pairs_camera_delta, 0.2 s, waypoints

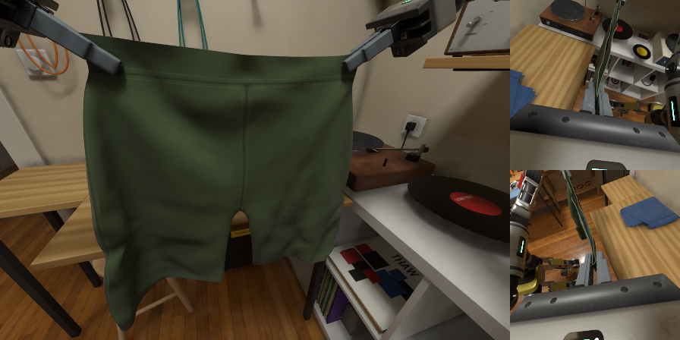R 158 -179 319, -81 55 20, -11 -48 87, 8. L -183 -135 238, 73 40 56, 38 44 -81, 4. Base. Head -14 29. Camera 1152, 0 -88 -48

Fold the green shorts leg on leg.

R: position x=+0 y=+17 z=+9 grip=-3 | L: position x=-1 y=+17 z=+9 grip=+1 | base forward=+0 left=+0 turn_left=+0.0
